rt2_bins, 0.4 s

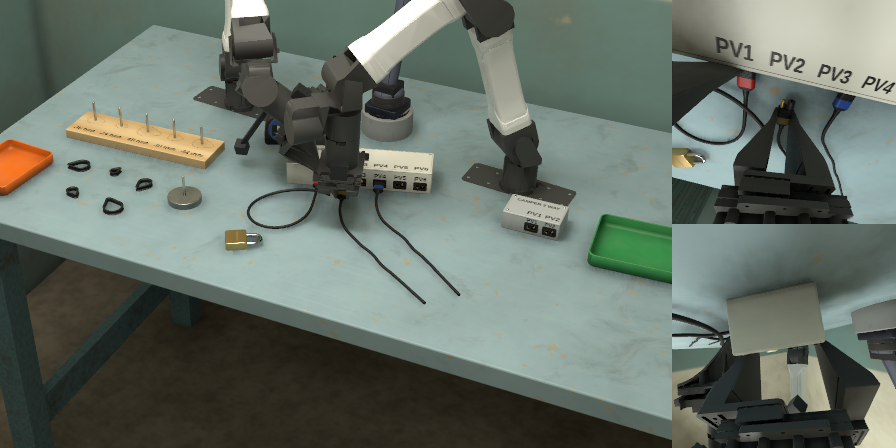R 216 -29 840, -31 74 -60, -92 -39 0, 70. L 272 55 823, 0 -3 -100, -40 92 -3, 17. Camera 1706 857 1885, -72 -41 -57, -50 87 1

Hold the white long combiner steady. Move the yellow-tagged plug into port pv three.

0 128 128 128 128 128 128 52 117 143 128 134 126 125 231
